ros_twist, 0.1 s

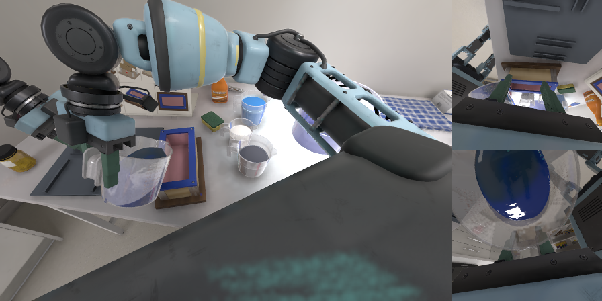R 354 106 243, -30 40 -87, -80 -60 1, 35. L 542 160 177, -28 -45 -85, 84 -54 1, 59. Base. Head -26 52. Camera 123 -33 502, 56 -27 -78, -44 -90 0

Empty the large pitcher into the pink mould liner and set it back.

right_twist: {linear: {x: 0.021, y: -0.016, z: 0.020}, angular: {x: 0.29, y: 0.19, z: 0.00}}
right_gripper: {position: 0.025}
left_twist: {linear: {x: 0.000, y: 0.000, z: 0.000}, angular: {x: 0.00, y: 0.00, z: 0.00}}
left_gripper: {position: 0.059}
cmd_vel: {linear: {x: 0.000, y: 0.000}, angular: {z: 0.00}}
head: {pan: 0.00, tilt: 0.00}
